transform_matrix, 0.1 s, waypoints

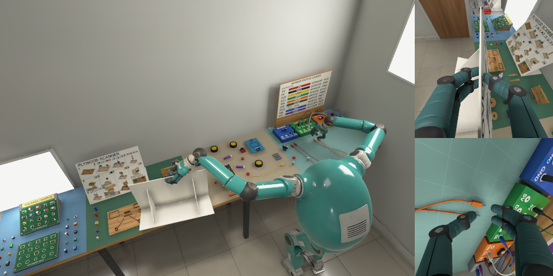R 547 -336 884, 40 -3 -92, 83 45 34, 25, tips 0 -22 145, 12 20 147, -12 21 147. L 287 850 1216, 15 77 -62, 98 -18 2, 0, tips 0 5 145, 12 -11 145, -12 -6 145. Base. Camera -690 878 2305, 73 -20 -66, -33 -94 -8
right matrix: -0.399 0.826 0.398 0.547 0.894 0.446 -0.030 -0.336 -0.203 0.344 -0.917 0.884; gripper: 0.025; thumb: 0.000 -0.022 0.145; index: 0.012 0.020 0.147; middle: -0.012 0.021 0.147
left matrix: 0.099 0.983 0.154 0.287 0.608 -0.183 0.773 0.850 0.788 0.017 -0.616 1.216; gripper: 0.000; thumb: 0.000 0.005 0.145; index: 0.012 -0.011 0.145; middle: -0.012 -0.006 0.145
base: 0.000 0.000 0.000

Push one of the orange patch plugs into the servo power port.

right matrix: -0.070 0.855 0.514 0.546 0.994 0.103 -0.037 -0.335 -0.084 0.509 -0.857 0.885; index: 0.012 0.020 0.146; middle: -0.012 0.021 0.146
left matrix: 0.100 0.983 0.154 0.287 0.608 -0.183 0.773 0.849 0.788 0.016 -0.616 1.217; thumb: 0.000 -0.021 0.128; index: 0.012 0.010 0.134; middle: -0.012 0.021 0.128
